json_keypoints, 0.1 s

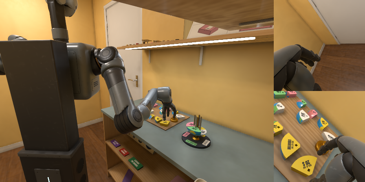R 286 -527 83, -3 7 -100, 82 -57 -7, 87, tips 17 21 123, 28 97 125, 6 153 101, -17 98 121. L 417 444 407, 0 -1 -100, -100 -1 0, 96, tips 17 13 122, 29 -106 123, 6 -107 125, -18 -107 121. Base. Camera -580 -383 495, 97 6 -25, 6 -100 -1
{"right": {"points": [290.0, -535.2, 202.4, 242.4, -496.4, 86.2, 330.3, -556.9, 79.2], "thumb": [16.9, 21.4, 123.5], "index": [28.1, 96.7, 124.6], "middle": [5.6, 152.9, 101.2], "ring": [-17.2, 97.9, 121.1]}, "left": {"points": [417.3, 445.1, 527.5, 358.8, 443.3, 407.7, 474.8, 444.2, 407.3], "thumb": [16.9, 12.7, 122.0], "index": [29.1, -106.0, 123.5], "middle": [5.6, -106.9, 124.6], "ring": [-18.0, -107.0, 121.0]}, "base": [0.0, 0.0, 0.000]}

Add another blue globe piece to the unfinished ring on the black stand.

{"right": {"points": [293.6, -530.7, 191.3, 247.8, -489.3, 75.2, 332.9, -554.6, 68.2], "thumb": [16.3, 20.5, 122.9], "index": [28.2, 97.3, 124.9], "ring": [-17.3, 97.8, 121.1]}, "left": {"points": [416.6, 444.8, 527.6, 358.2, 443.0, 407.9, 474.2, 443.9, 407.4]}}
